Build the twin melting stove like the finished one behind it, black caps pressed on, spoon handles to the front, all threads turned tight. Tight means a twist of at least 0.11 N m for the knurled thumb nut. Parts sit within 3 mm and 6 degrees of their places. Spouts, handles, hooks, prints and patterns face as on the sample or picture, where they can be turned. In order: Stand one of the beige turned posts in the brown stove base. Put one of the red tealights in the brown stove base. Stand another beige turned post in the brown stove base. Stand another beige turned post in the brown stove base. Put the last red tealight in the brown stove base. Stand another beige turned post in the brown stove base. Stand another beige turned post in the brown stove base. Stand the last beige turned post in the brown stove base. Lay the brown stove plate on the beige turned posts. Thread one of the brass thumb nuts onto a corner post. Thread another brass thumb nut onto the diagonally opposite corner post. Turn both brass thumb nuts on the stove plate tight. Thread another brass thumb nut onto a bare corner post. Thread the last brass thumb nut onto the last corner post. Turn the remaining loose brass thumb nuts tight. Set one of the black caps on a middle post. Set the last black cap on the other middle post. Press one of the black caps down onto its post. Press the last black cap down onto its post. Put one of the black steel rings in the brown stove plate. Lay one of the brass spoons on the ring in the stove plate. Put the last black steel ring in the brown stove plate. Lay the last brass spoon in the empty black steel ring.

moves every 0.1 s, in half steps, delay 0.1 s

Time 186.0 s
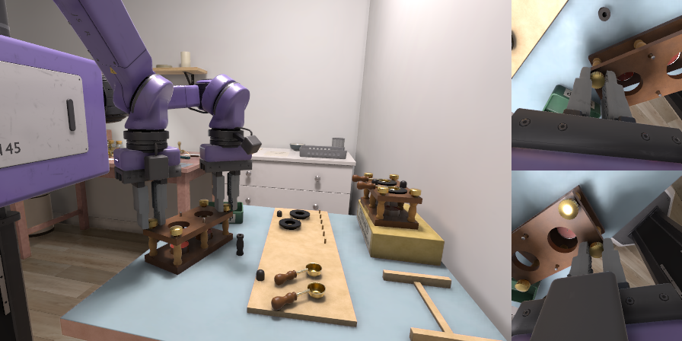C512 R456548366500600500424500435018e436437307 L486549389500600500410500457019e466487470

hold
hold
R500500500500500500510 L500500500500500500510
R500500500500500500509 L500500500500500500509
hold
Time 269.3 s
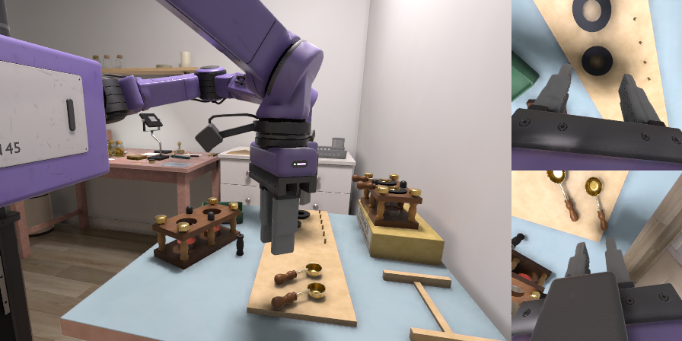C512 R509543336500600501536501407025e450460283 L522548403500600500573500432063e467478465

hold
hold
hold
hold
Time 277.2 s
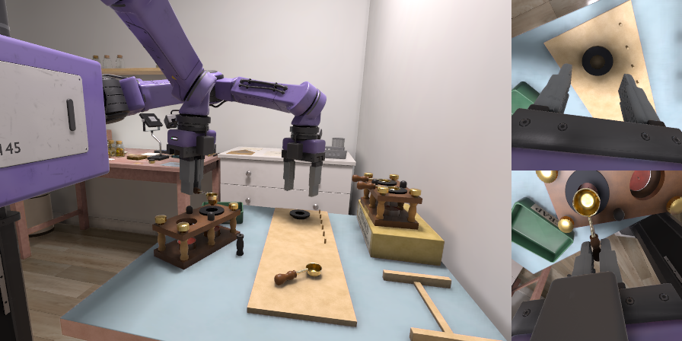C512 R466542397494600504446500416012e449453321 L530548419500600500573500432063e465481471

R503516499500502500500 L500520500
R503532499 L500540500
R503540499 L500560500
R503536499 L503566499
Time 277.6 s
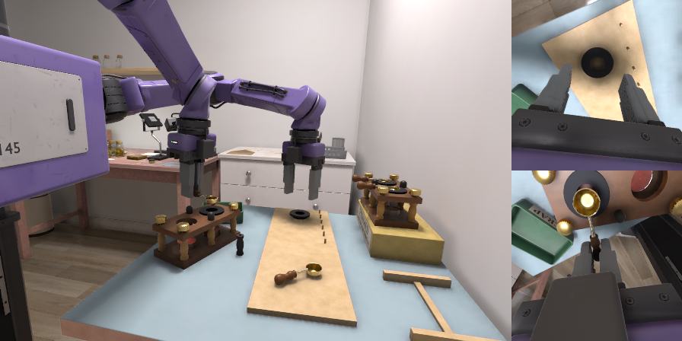C512 R467544397494600504445500416012e449453321 L530550419500600500573500432063e465481471

R503526499 L503558499
R500518500 L500548500
R500510500 L498530499
R500506500 L498520499
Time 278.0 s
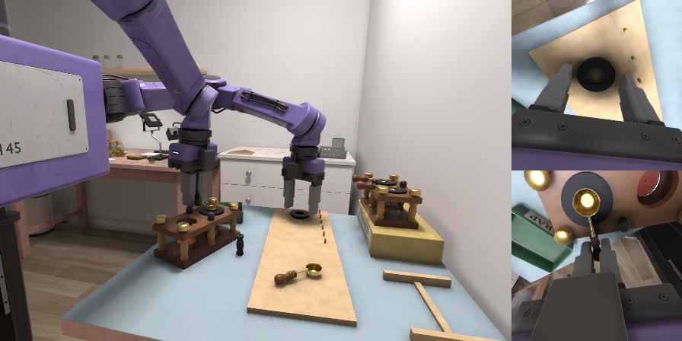C512 R467549397494600504445500417012e450455323 L530560419500600500573500432063e466485470

hold
hold
L500500500
R498500499500502500513 L500500500500500500475
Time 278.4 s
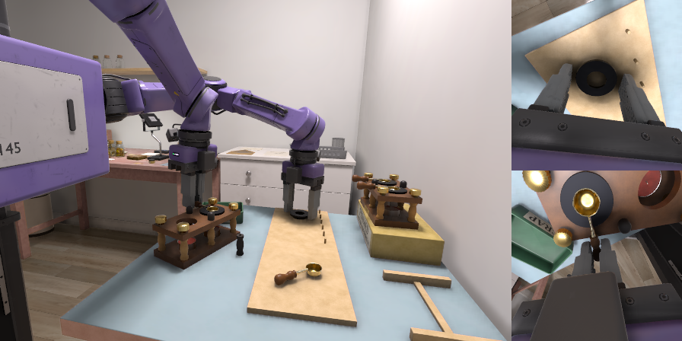C512 R467550397494600504445500416012e451456323 L530562419500600500573500432063e466486469

hold
hold
hold
R500496500 L500492500
R500472500e499492488 L500460500e493490506
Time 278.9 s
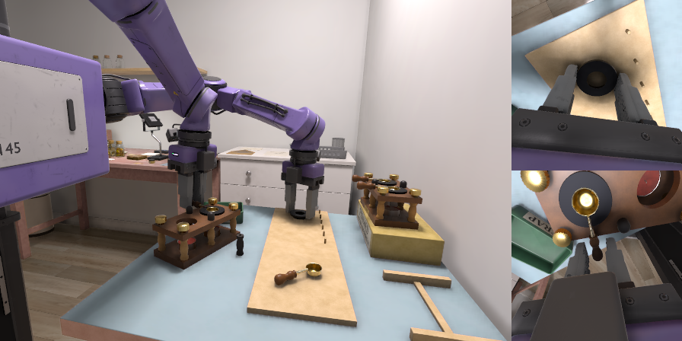C512 R467550397494600504444500417025e450455323 L530562419500600500573500432051e466486469

R503444495500496500500e493482477 L496420498500498500500e490474508
R514428465501484498500e494476446 L485390489e484458510
R527432429502470496500e496478419 L467382476500496500500e482450509
R539452397502458496500e502488395 L440406454502494501500e482452509
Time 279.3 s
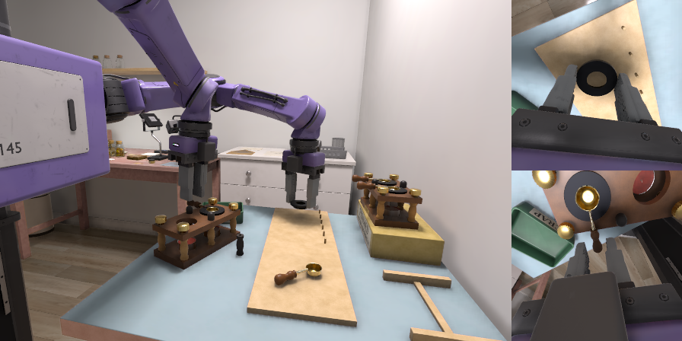C512 R468543396494600504446500416025e450453320 L530553419500600500574500432051e465483471

R548474381500452496500e507502386 L418438435502492501500e483460508
R554492379500448496500 L399470422501490503500e487468505
R558500386500446496500 L390488418499490502500e491474500
R564502395500446496500 L384496417499490502500e496476494
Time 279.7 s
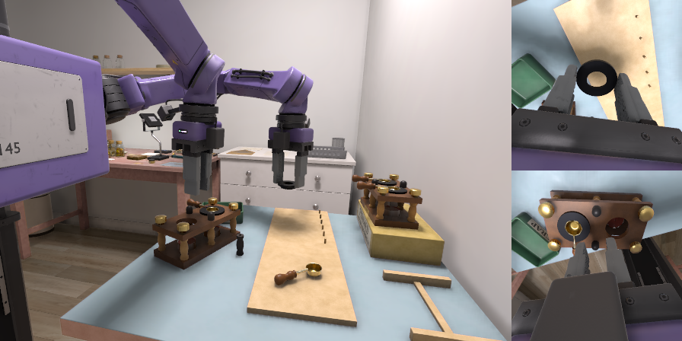C512 R474537379496600504468502405025e450452303 L519540410501600500576500435051e462476472

R573502404498448495500 L383500415499490502500
R584500413497448497500 L383500415499490502500
R594500422497448497500 L383502415499490502500
R601500430497448497500e515548467 L383500415500492500500e514468460
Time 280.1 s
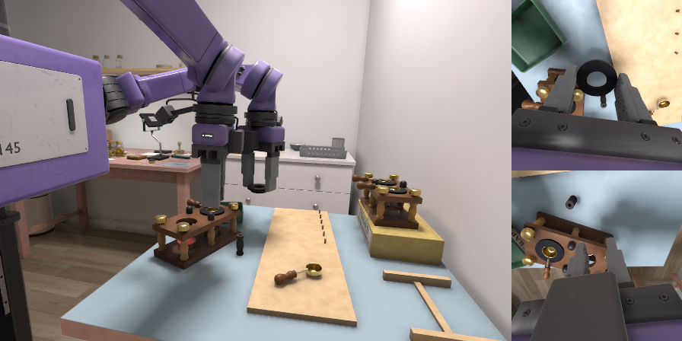C512 R485537363497600503496503400025e451458290 L501540397500600500579500439051e462472471

R607504435498448495500e519554478 L385502416500492500500e516468450
R611518441498448495500e525562489 L387500416500492500500e520468443
R607536446498450495500e525564498 L392500419499492502500e519468436
R580554460497458497500 L409500431499494502500
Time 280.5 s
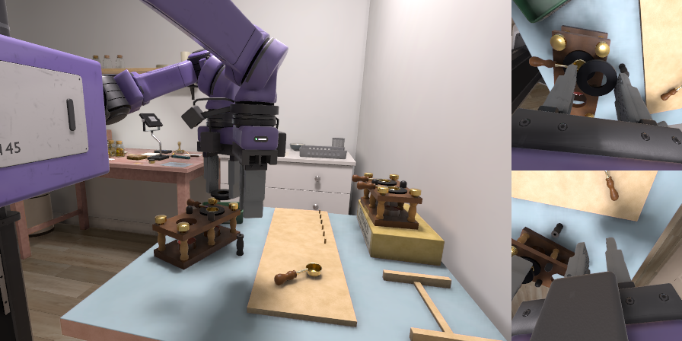C512 R502538352498600501525502403025e454466285 L483540384501600500582500443051e464466464

R549560474499468497500 L428502447
R522548490499480497500 L453502467499498502500
hold
hold
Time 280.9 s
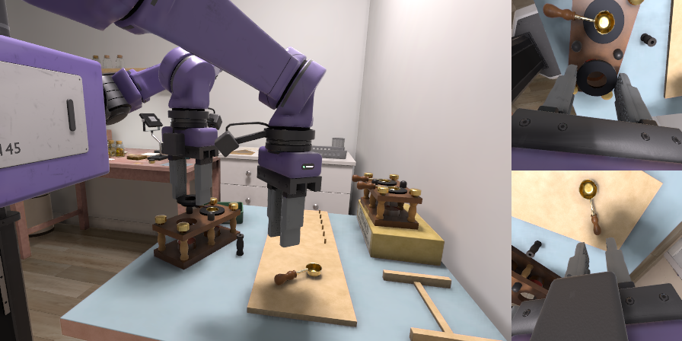C512 R512546347499600500544501410025e457474286 L471540375500600500584500445051e466462455

hold
hold
hold
R500522500 L501526498
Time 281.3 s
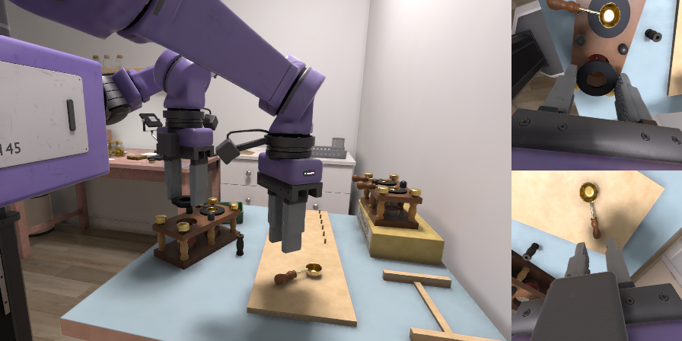C512 R513547347500600500545500411025e458475286 L470540374500600500584500446051e466462455

R500544500 L501548498
R500566500e510536502 L500556500
R502570501e510540502 L500544500
R500564500 L500528500
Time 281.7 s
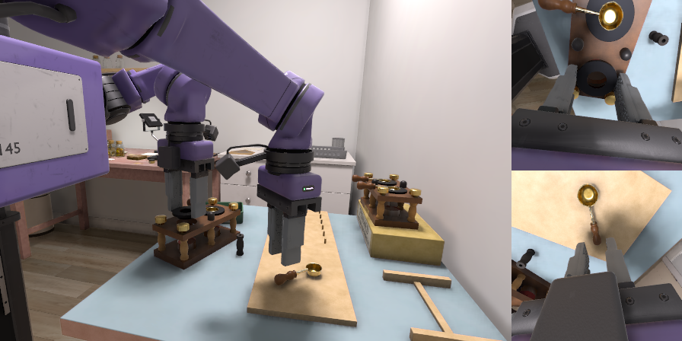C512 R513554347500600500545500411025e458477286 L470547374500600500584500446051e468464453

R499550502 L498518499
R499532502
R499520502 L500506500
hold
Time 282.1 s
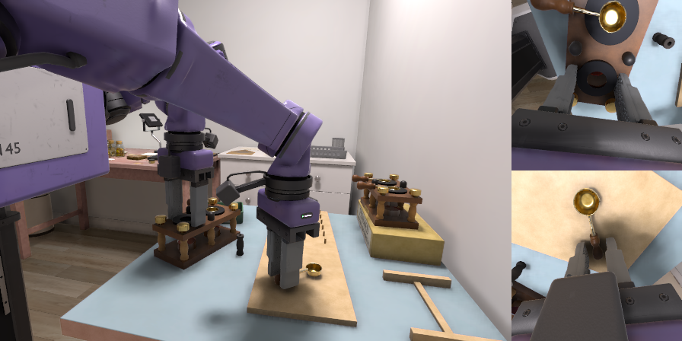C512 R513562347500600500545500411025e460482287 L470550374500600500584500446051e469466453

hold
hold
R498500499500500500480 L498500499500500500512
hold
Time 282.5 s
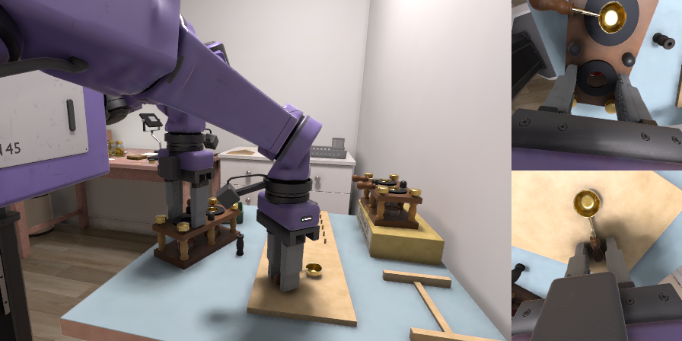C512 R513563347500600500545500411024e460483287 L470550374500600500584500446053e469466453

hold
L500500500
R500492500 L500496500
R500456500 L500482500e497498505
R497414501500504500500 L500462500500498500532e491488509
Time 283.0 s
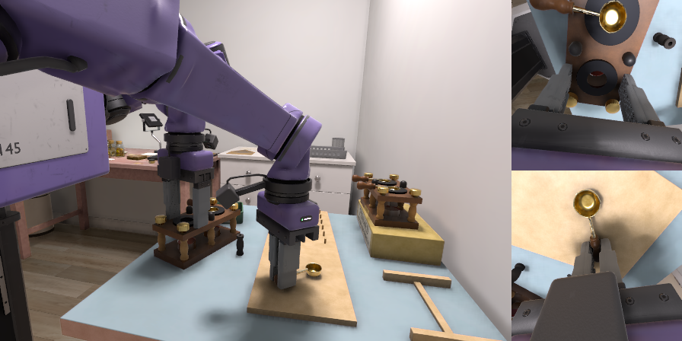C512 R513562347500600500545500411012e460482287 L470550374500600500584500446063e469466452

R481386513500516500500 L501428503500494500500e480470515
R457388526501530503500 L505400509500488500500e468456522
R432418541500542504500 L521392530500482500500e456456542
R414450553502548505500 L539400553500476500500e451468559
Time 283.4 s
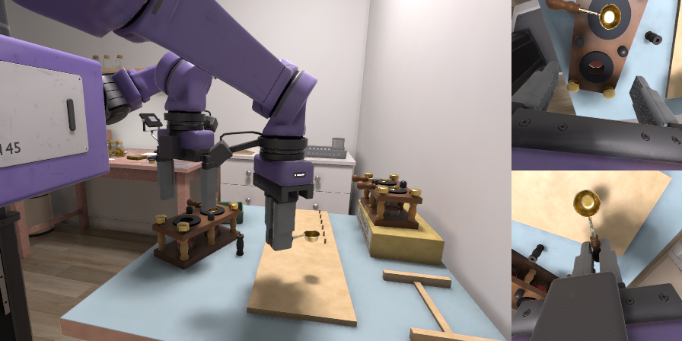C512 R509546350500600501537500407012e458474286 L470539374500600500586500449094e467462455

R407478558502550505500 L561432581500474500500e452492575
R406492560502552505500 L574462601500472500500e455512583
R407500558500552504500 L583486611502470501500e459528583
R408500556500552504500 L586496615502470501500
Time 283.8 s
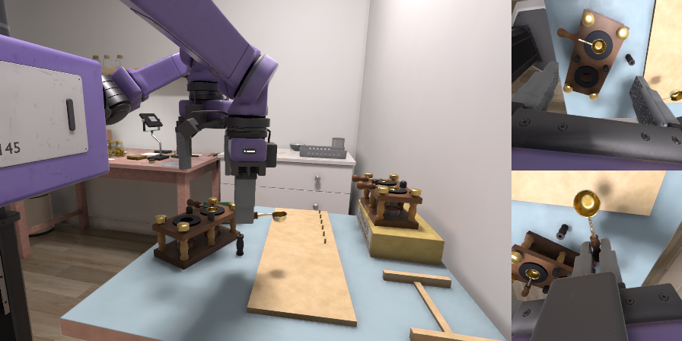C512 R497542357499600502514502401012e455465288 L478528384500600500591500459094e459459465

R408502556500552504500e487460533 L585500617502470501500
R408500556502552505500e486462535 L585502617502472501500
R407500558501552507500e486462540 L584502614501474498500
R404498559501550507500e483460547 L581502610501476498500
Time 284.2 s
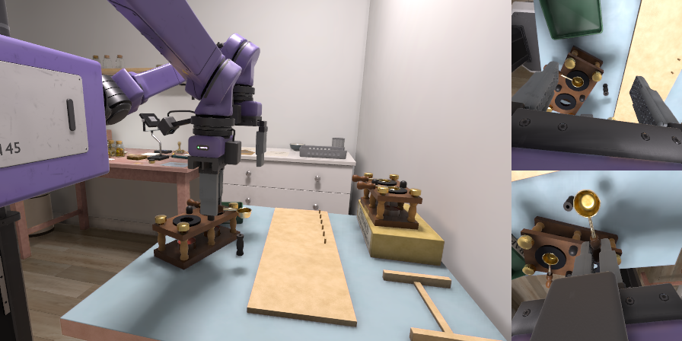C512 R480542368497600503481502402012e452458293 L493527404499600500597501477094e453464477

R401500562499550506500e479456554 L571502595503480499500
R399500561500548504500e478458558 L554502574503486499500
R409500555500542504500e477464553 L534502546
R424500544500532504500e482472544
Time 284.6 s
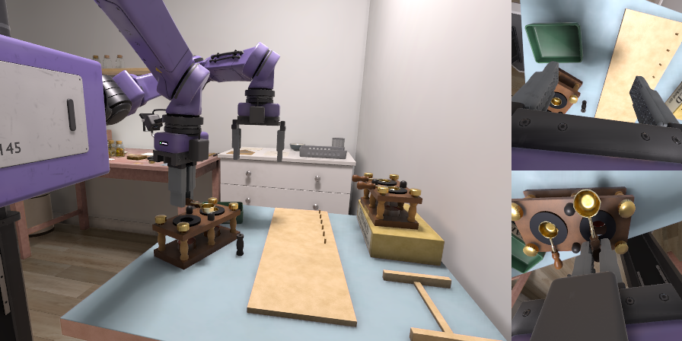C512 R467542376495600504459501409012e449451301 L503527418499600500599500486094e449469482

R452500528501520503500e487484529 L506502507500498500500
L502500501
R493500506500504500500
hold
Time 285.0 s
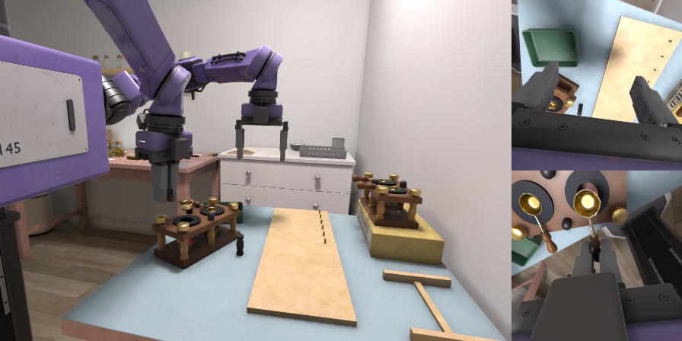C512 R457542382494600505446500416012e447447307 L505528421500600500599500488094e449470483

hold
hold
R502516496
R504530495500498500500
R504538495
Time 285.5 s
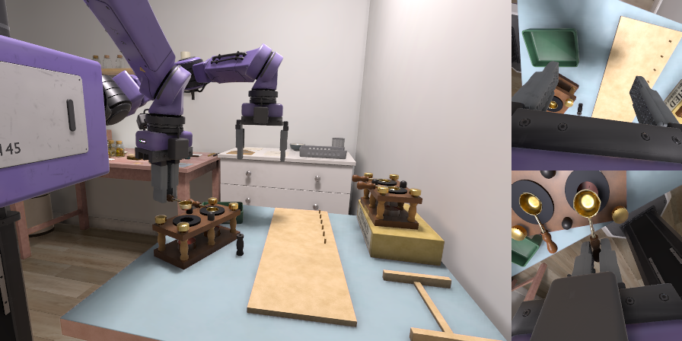C512 R457542382494600504445500416012e447447307 L505528421500600500599500488094e449470483

R503534499
R501526498
R500520500
hold
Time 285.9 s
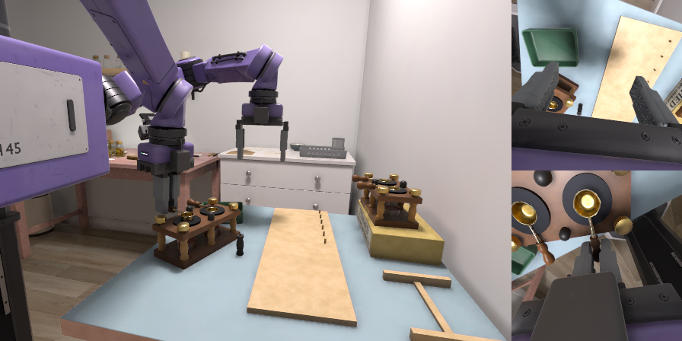C512 R458548382494600504446500416012e448449309 L505528421500600500599500488094e449470483

R500506500500500500513
hold
hold
hold
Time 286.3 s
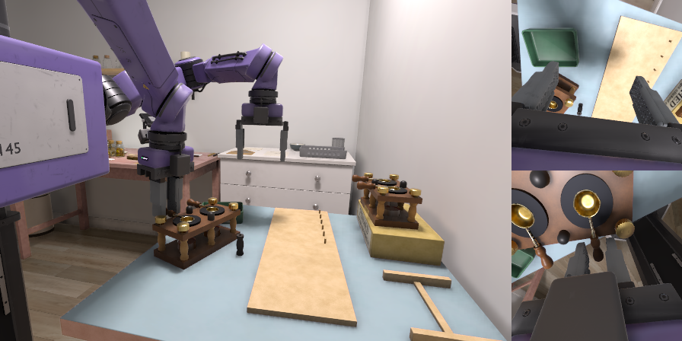C512 R458550382494600504446500416025e449450310 L505528421500600500599500488094e449470483

R500496500
R500472500e495494487
R500442500500500500540e487482476
R500406496501500498540e473468468
R499386488499500497540e463456461
